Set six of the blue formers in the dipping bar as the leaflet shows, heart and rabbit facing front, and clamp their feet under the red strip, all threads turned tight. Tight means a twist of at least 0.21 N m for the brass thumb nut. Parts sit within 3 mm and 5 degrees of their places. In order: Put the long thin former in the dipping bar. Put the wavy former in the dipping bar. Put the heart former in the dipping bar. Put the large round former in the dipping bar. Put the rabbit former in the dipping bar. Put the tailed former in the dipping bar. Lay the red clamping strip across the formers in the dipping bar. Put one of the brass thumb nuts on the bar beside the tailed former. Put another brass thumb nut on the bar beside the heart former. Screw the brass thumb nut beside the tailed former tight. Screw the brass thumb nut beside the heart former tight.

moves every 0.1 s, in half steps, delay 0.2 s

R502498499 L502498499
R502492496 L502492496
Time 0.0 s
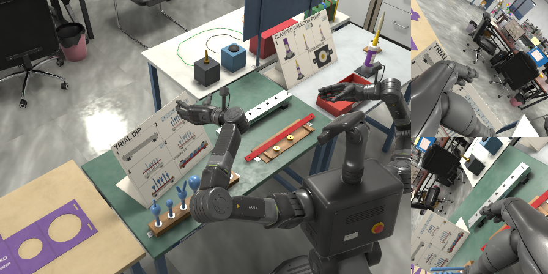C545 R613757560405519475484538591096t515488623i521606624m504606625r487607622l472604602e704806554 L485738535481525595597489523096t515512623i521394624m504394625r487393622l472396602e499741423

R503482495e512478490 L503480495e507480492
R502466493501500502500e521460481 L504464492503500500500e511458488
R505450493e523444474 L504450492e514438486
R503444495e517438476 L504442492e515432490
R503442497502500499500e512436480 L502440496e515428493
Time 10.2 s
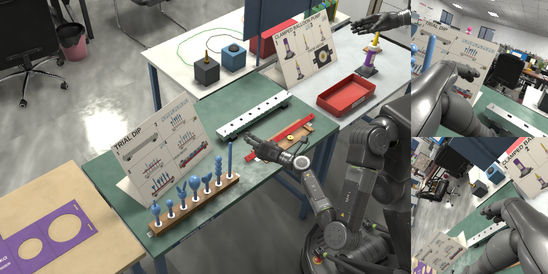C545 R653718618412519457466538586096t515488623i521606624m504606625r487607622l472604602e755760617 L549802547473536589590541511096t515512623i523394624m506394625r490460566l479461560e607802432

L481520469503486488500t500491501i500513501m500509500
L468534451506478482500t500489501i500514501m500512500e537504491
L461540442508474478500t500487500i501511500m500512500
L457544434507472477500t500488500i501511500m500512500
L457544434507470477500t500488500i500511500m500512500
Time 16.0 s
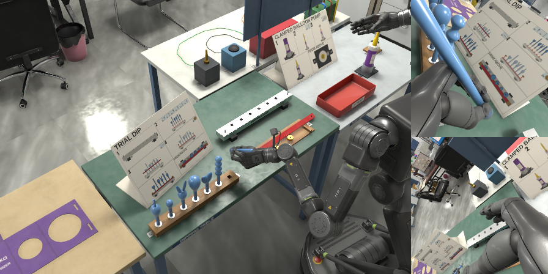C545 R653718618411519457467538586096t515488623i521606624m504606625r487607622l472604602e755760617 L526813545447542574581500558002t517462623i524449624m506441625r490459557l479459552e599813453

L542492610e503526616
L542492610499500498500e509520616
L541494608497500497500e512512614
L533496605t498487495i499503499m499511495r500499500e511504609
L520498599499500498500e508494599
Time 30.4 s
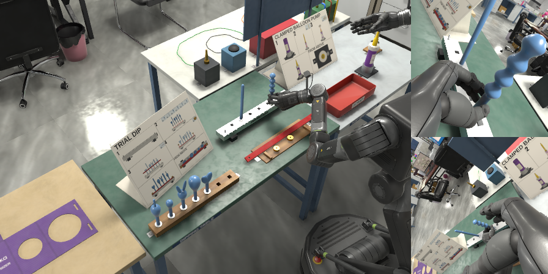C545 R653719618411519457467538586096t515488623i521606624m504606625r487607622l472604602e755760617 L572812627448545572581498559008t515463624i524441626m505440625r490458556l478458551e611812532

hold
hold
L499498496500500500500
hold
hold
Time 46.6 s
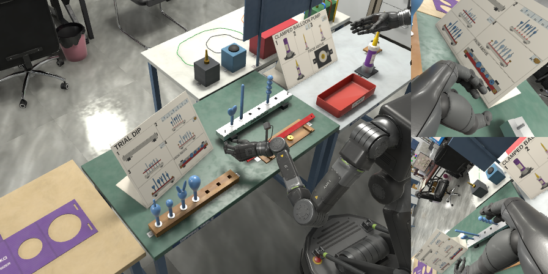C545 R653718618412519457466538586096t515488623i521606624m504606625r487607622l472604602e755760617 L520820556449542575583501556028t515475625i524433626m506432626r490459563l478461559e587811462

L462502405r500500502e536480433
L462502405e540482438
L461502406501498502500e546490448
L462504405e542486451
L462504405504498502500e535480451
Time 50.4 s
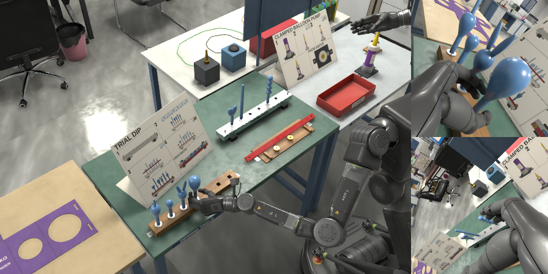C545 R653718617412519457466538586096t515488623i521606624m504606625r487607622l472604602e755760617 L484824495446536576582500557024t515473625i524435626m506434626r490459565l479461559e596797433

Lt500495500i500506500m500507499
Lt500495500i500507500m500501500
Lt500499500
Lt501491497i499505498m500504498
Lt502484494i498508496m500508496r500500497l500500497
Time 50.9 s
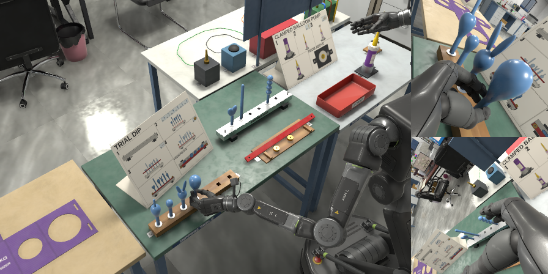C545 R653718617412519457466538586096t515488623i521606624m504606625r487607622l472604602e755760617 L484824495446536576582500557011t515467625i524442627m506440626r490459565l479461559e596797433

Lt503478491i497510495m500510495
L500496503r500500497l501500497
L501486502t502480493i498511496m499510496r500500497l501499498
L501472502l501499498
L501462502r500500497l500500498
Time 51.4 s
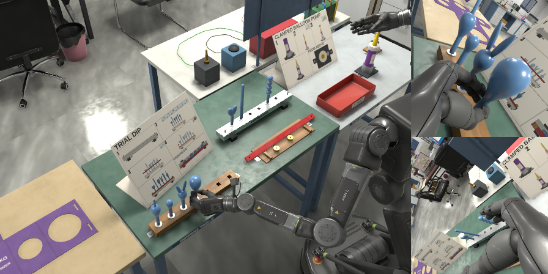C545 R653718617412519457466538586096t515488623i521606624m504606625r487607622l472604602e755760617 L484824495446536576582500557008t515465624i523443626m507442625r490459562l479461556e596797433

L502456506l500500498e487468480
L513454520r500499497l500500498
L526452538
L546466563499500498500r500499498l500499498
L562480586e499520518
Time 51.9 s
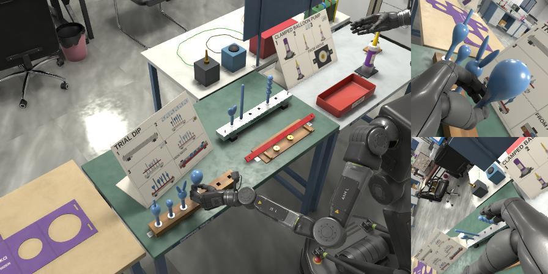C545 R653718617412519457466538586096t515488623i521606624m504606625r487607622l472604602e755760617 L485815497446536576582500557008t514466624i524444625m506442625r490459558l479460553e594791430

L570492600e498532530
L571494605499498498500t504479492r500499499l500499499e496540539
L571494602e493542546
L571494602e493542552
L571494602e492542557
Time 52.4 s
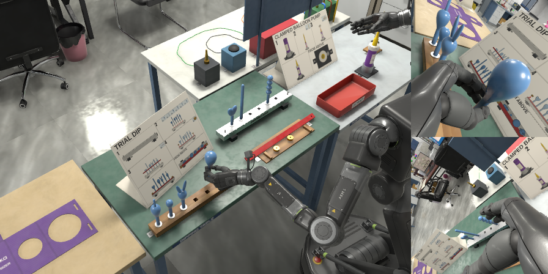C545 R653718617412519457467538586096t515488623i521606624m504606625r487607622l472604602e755760617 L500812519446537575581500558008t514466624i524444625m506442625r490458556l478459551e594796434

L573494603e493546567
L571494602499502498500e495546573
L571496602e498548581
L571494602499500498500e503546590
L573494601499500498500e507544595
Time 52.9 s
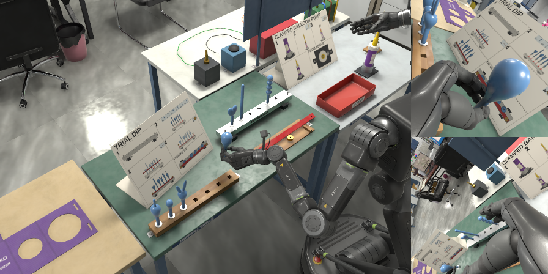C545 R653718618412519457467538586096t515488623i521606624m504606625r487607622l472604602e755760617 L516811543446538575581499558008t515465624i524444625m506442625r490458556l478458551e592807449

L572494599499500498500e513540600
L573496601e519536603
L570494600e524530604
L570494600499500498500e528524606
L569494599e530518604
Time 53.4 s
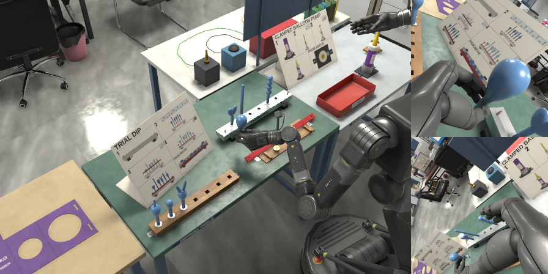C545 R653718618411519457467538586096t515488623i521606624m504606625r487607622l472604602e755760617 L533810567446539575581499559008t515465624i524444625m506442625r490458556l478458551e594818472

L570494600e531510603
L563496601499502498500e531502603
L552498600e514490597
L532500587e494480582
L510502574e487478567
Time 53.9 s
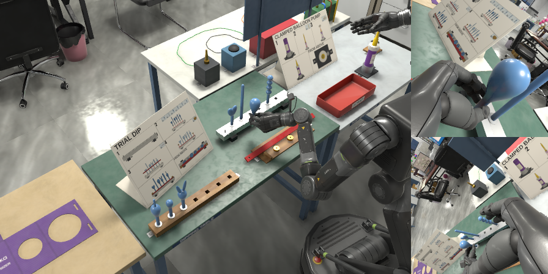C545 R653718618411519457466538586096t515488623i521606624m504606625r487607622l472604602e755760617 L549810592446541574581499559008t515465624i524444625m506442625r490458556l478458551e601821497

L494504563e495480558
L486506560e498482555
L482504551e498480548
L481504543e496482539
L487502526
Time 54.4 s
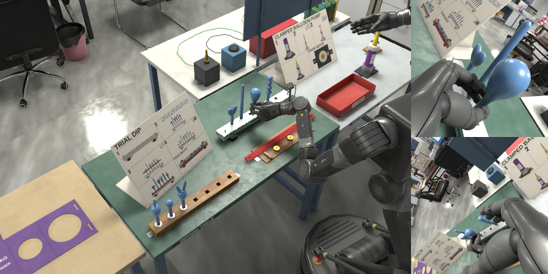C545 R653719618411519457467538586096t515488623i521606624m504606625r487607622l472604602e755760617 L550811610447541574581499559008t515465624i524444625m506442625r490458556l478458551e600817514

hold
hold
hold
hold
hold
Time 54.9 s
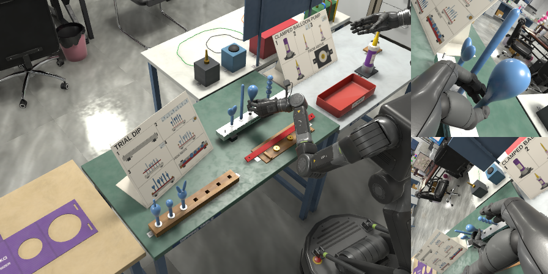C545 R653719618412519457466538586096t515488623i521606624m504606625r487607622l472604602e755760617 L548812615447541574581499559008t515465624i524444626m506442625r490458556l478458551e599815519

L498496494
L498496491500498500500
hold
hold
hold
L499498498
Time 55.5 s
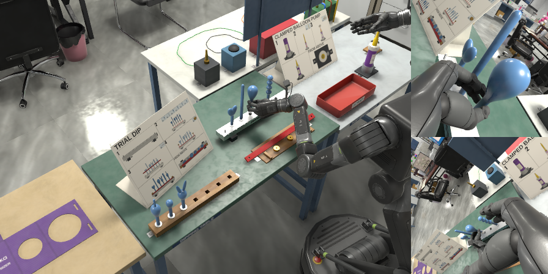C545 R653719618412519457466538586096t515488623i521606624m504606625r487607622l472604602e755760617 L547812614446541574581499559008t515465624i524444626m506442625r490458556l478458551e599815519

L497502500502500496500t505480493r499499500
L497506500503500495500
L497508500503500495500
L499510498
L500508497
L502510499
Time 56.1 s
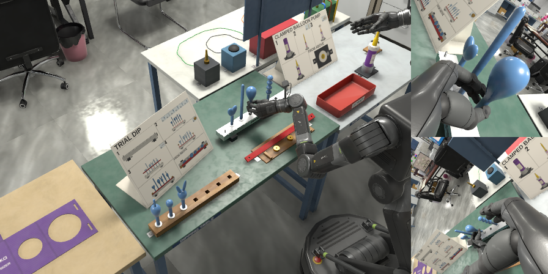C545 R653719618412519457466538586096t515488623i521606624m504606625r487607622l472604602e755760617 L547813614447541574580496559008t516466624i524444626m506443625r490457556l478458551e600815519

L502510499t502479492m499508496
L502514499
L500498497
hold
hold
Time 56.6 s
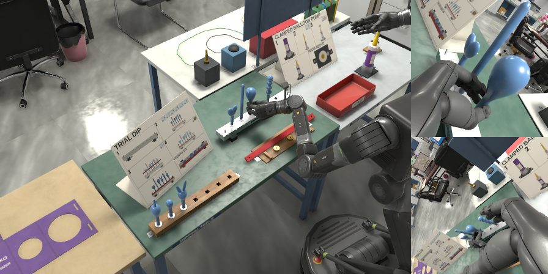C545 R653718618411519457466538586096t515488623i521606624m504606625r487607622l472604602e755760617 L547815614447540575580496559008t517465624i525443626m506443625r489457556l478458551e600815519

L499498498
hold
hold
L500500497
L500504497
L500506497t501480492i497512495
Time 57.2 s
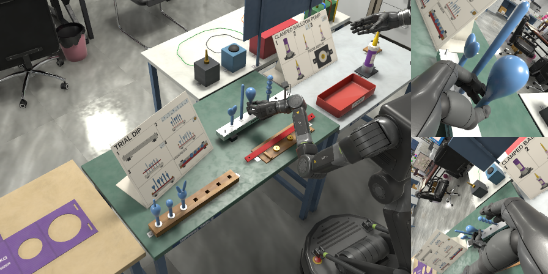C545 R653719618411519457466538586096t515488623i521606624m504606625r487607622l472604602e755760617 L547814614447541574580496559008t516465624i525443626m506442625r489457556l478458551e600815519

L502510499
L502514499
L499498498
Lt499481493
hold
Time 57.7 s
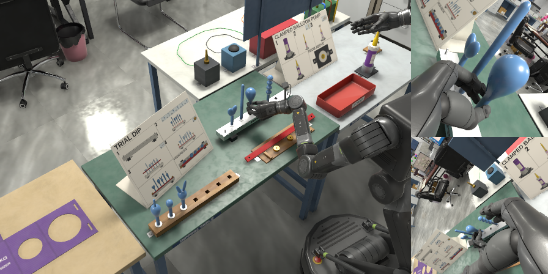C545 R653718618411519457466538586096t515488623i521606624m504606625r487607622l472604602e755760617 L547815614447540575580496559008t517465624i525443626m506442625r489457556l478458551e600815519

hold
hold
hold
hold
L502500499
L500498497
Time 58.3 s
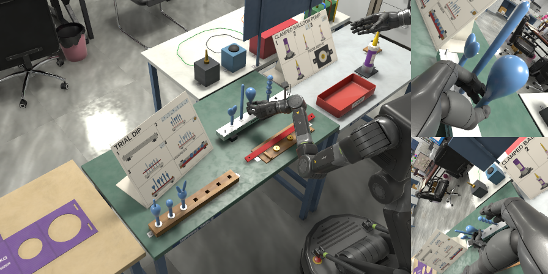C545 R653718618411519457466538586096t515488623i521606624m504606625r487607622l472604602e755760617 L547814614447541574580496559008t516465624i524443625m506442625r489457556l478458551e600815519

L499496498
L497496497
L497496497
L496494498
hold
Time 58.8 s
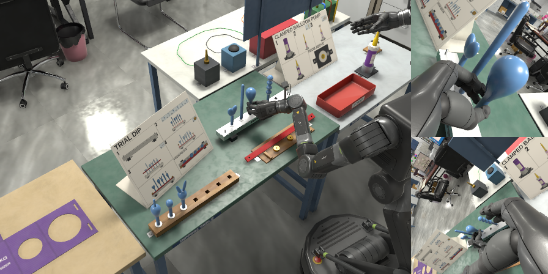C545 R653719618411519457466538586096t515488623i521606624m504606625r487607622l472604602e755760617 L547814614448541574580496559008t516465624i524443625m506442625r489457556l478458551e600815519

L499496498
L502500499
hold
L500502497
L500502497
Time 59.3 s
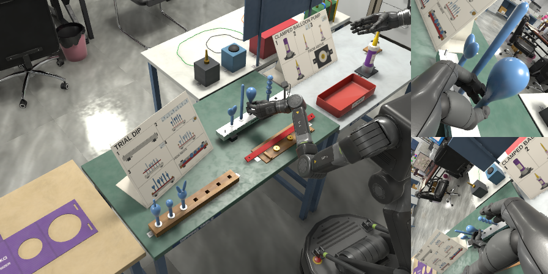C545 R653718618412519457466538586096t515488623i521606624m504606625r487607622l472604602e755760617 L546814614447541574580496559008t515466624i524444625m506442625r489457556l478458551e600815519

L500500497
L502498499
hold
L502496499
L500494497
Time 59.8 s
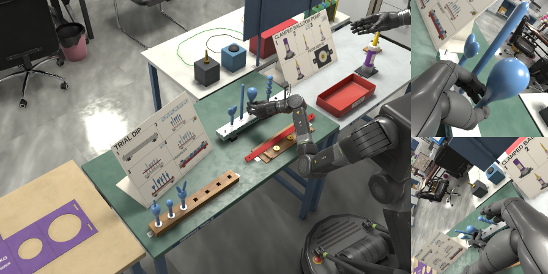C545 R653718618411519457466538586096t515488623i521606624m504606625r487607622l472604602e755760617 L547814614447541574580496559008t515466624i524444625m506442625r489457556l478458551e601815519

L502494496
L501494494
L498492494
L498494494
L497498497
hold
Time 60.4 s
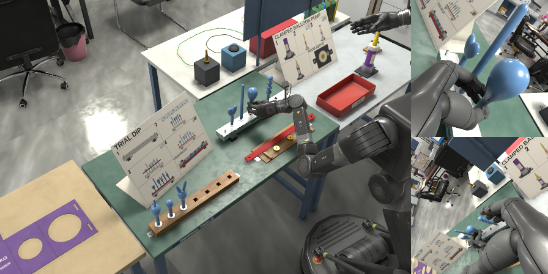C545 R653719618412519457466538586096t515488623i521606624m504606625r487607622l472604602e755760617 L547814614447541574580496559008t514466624i524444625m506442625r489457556l478458551e601815519

L499502498
L500500497
L500502497
L500502497
L500502497
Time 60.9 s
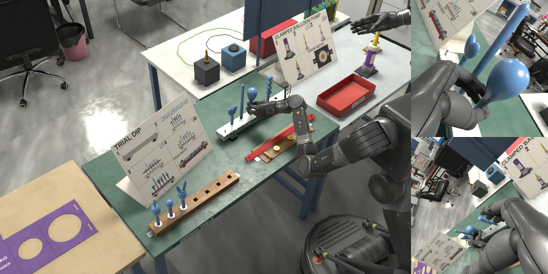C545 R653719618411519457466538586096t515488623i521606624m504606625r487607622l472604602e755760617 L547814614447541574580496559008t514466624i524444625m506442625r489457556l478458551e601815519

hold
L500500497
L497498500
L494498499
L494496499
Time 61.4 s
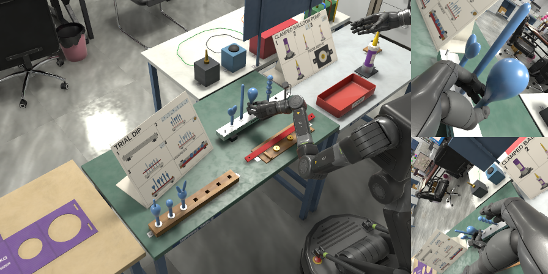C545 R653718618411519457466538586096t515488623i521606624m504606625r487607622l472604602e755760617 L547814614447541574580496559008t515466624i524444625m506442625r489457556l478458551e601816519

L494494499
L497494500
hold
L500494500
hold
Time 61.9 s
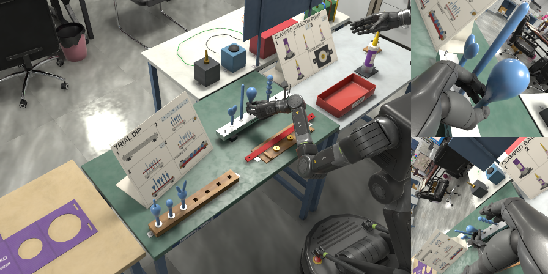C545 R653719618411519457466538586096t515488623i521606624m504606625r487607622l472604602e755760617 L546814614447541574580496559008t514466624i524444625m506442625r489457556l478458551e600815519

L502498499
hold
L500502497
L500502497
hold
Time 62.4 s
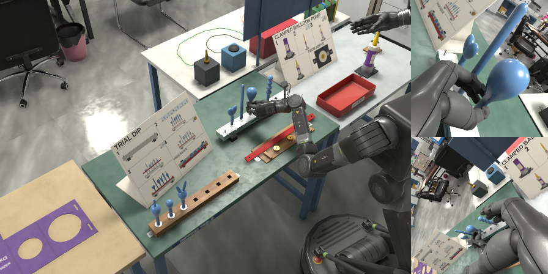C545 R653718618412519457466538586096t515488623i521606624m504606625r487607622l472604602e755760617 L546814615447541574580496559008t514466624i524444625m506442625r489457556l478458551e601815519

L500504497
hold
L499502498
L500498500
hold
L501498502
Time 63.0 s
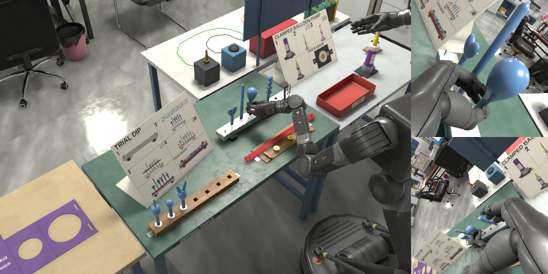C545 R653718618411519457466538586096t515488623i521606624m504606625r487607622l472604602e755760617 L546814614447541574580496559008t515466624i524444625m506442625r489457556l478458551e601815519

L503496500
L503496500
L502494499
L502494496
hold
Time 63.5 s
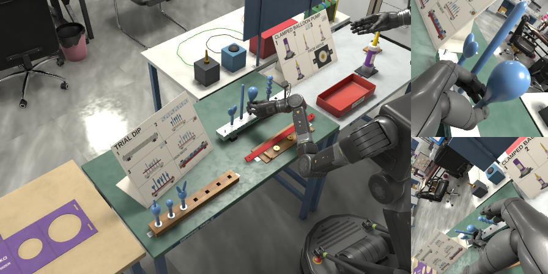C545 R653719618412519457466538586096t515488623i521606624m504606625r487607622l472604602e755760617 L547814615447541574580496559008t514466624i524444625m506442625r489457556l478458551e601815520

L502498496
L500500497
L500502497
hold
L499502498
